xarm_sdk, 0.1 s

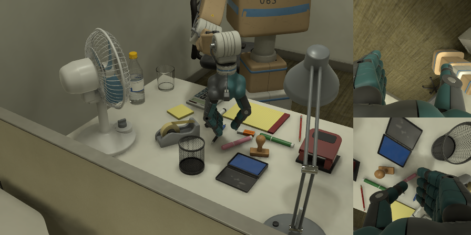R 668 -382 108, 5 3 -100, -29 -96 -4, 24, tips 0 -26 180, 43 24 183, 14 24 183, -14 24 183, -43 24 183. L 472 701 325, 0 0 -100, 0 -100 0, 156, tips 0 97 180, 43 -93 183, 14 -93 183, -14 -93 183, -43 -93 183. Camera 1710 -717 815, -84 14 -53, 18 98 -3
right.set_servo_cartesian([668.3, -382.2, 108.2, -177.5, -2.5, -17.1])
right.set_gripper_position(130)
right.move_thumb(0.0, -25.9, 180.4)
right.move_index(42.7, 23.8, 183.5)
right.move_middle(14.2, 23.8, 183.5)
right.move_ring(-14.2, 23.8, 183.5)
right.move_little(-42.7, 23.8, 183.5)
left.set_servo_cartesian([472.4, 701.1, 324.6, 179.9, -0.1, -0.1])
left.set_gripper_position(850)
left.move_thumb(0.0, 96.6, 180.2)
left.move_index(42.7, -93.4, 183.4)
left.move_middle(14.2, -93.4, 183.4)
left.move_ring(-14.2, -93.4, 183.4)
left.move_little(-42.7, -93.4, 183.4)

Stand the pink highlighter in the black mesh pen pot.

right.set_servo_cartesian([671.4, -385.7, 91.6, -178.1, -1.0, -33.1])
right.move_thumb(0.0, -26.5, 180.5)
right.move_index(42.7, 23.5, 183.3)
right.move_middle(14.2, 23.5, 183.3)
right.move_ring(-14.2, 23.5, 183.3)
right.move_little(-42.7, 23.4, 183.9)
left.set_servo_cartesian([472.5, 701.2, 324.4, 179.9, -0.1, -0.1])
